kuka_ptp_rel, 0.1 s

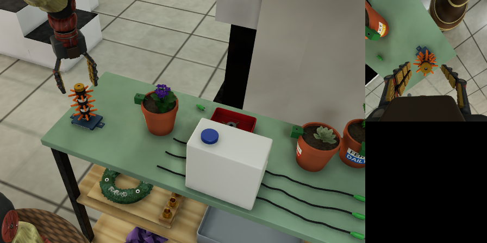R joints -28 18 29 82 0 51 148, 572 286 172, -1 0 -100, -86 50 1, 90. Torso joints 268. Base. Camera -65 -453 914, 62 34 -70, 49 -87 1

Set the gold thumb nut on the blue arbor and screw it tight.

PTP_REL {A1 -0.03, A2 -0.46, A3 -0.21, A4 0.12, A5 -0.12, A6 0.35, A7 0.11}
